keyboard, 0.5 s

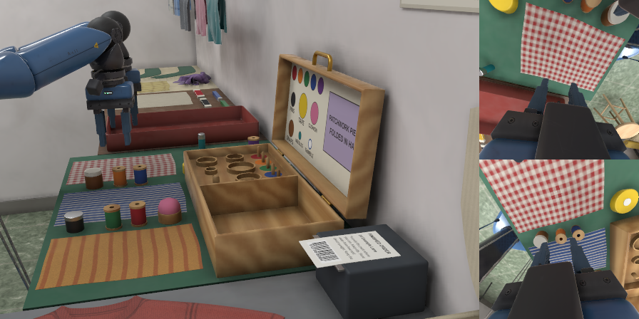R -283 314 1132, 0 100 0, 100 0 9, 42. L -294 309 1279, 0 100 -1, -96 0 -29, 42. Base. Camera 1177, -1 31 95, 100 3 0

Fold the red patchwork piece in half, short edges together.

R> a2 f2 w33 q5 L> a14 f6 w16 e5
